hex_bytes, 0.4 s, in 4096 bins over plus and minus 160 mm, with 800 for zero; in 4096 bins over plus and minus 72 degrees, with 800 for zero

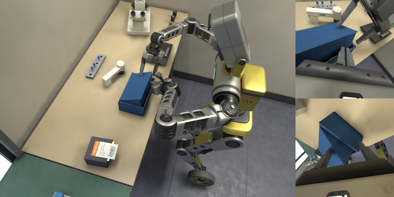R 29 1002 911, -23 82 -52, 79 47 39, 87. L 61 1005 841, -45 56 69, 83 0 55, 4. Base. Camera 1112, 2 81 59, 100 -3 0

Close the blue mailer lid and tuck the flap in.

80281481C81A8217EC3857E08058027FB7F97FFEF9800800800
